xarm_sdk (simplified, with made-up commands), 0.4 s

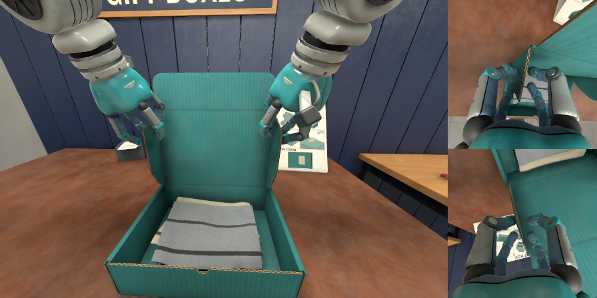R 463 -107 249, 51 9 -86, 74 47 49, 28, tips 0 -21 123, 21 0 123, 0 20 123, -21 0 123. L 477 154 244, 49 -12 -86, 71 -52 48, 28, tips 0 20 123, 21 0 123, 0 -21 123, -20 0 123. Base. Head 0 22. Camera 169 0 330, 93 0 -37, 0 -100 0
right.set_servo_cartesian([463.2, -106.9, 249.1, 150.5, 9.8, 117.2])
right.set_gripper_position(188)
right.move_thumb(0.0, -20.9, 123.3)
right.move_index(20.5, 0.0, 123.2)
right.move_middle(0.0, 20.5, 123.2)
right.move_ring(-20.7, 0.0, 123.0)
left.set_servo_cartesian([477.3, 154.0, 244.1, 150.9, -9.6, 59.4])
left.set_gripper_position(190)
left.move_thumb(0.0, 20.5, 123.4)
left.move_index(20.6, 0.0, 123.0)
left.move_middle(0.0, -21.1, 123.3)
left.move_ring(-20.5, 0.0, 122.9)
base.move(0.0, 0.0, 0.0)
head.move(0.1, 21.9)

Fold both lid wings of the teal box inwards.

right.set_servo_cartesian([458.6, -113.0, 257.3, 151.3, 12.2, 126.6])
right.set_gripper_position(183)
right.move_thumb(0.0, -20.9, 123.0)
right.move_index(20.8, 0.0, 123.4)
right.move_middle(0.0, 20.4, 123.5)
right.move_ring(-20.3, 0.0, 123.1)
left.set_servo_cartesian([473.6, 161.3, 252.7, 152.1, -11.7, 50.0])
left.set_gripper_position(178)
left.move_thumb(0.0, 20.3, 123.2)
left.move_index(21.0, 0.0, 123.1)
left.move_middle(0.0, -19.3, 122.8)
left.move_ring(-20.8, 0.0, 123.0)
